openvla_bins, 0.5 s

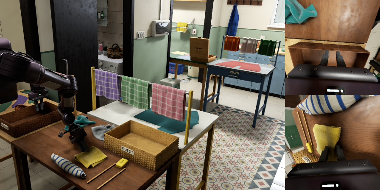R -327 320 1457, 49 87 -9, -63 43 65, 26. L -685 90 1691, -4 94 34, -60 25 -76, 24. Base. Camera 839, 3 -94 -34

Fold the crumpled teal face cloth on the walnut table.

128 126 127 128 128 128 60 128 128 128 128 128 128 55 128 128 128
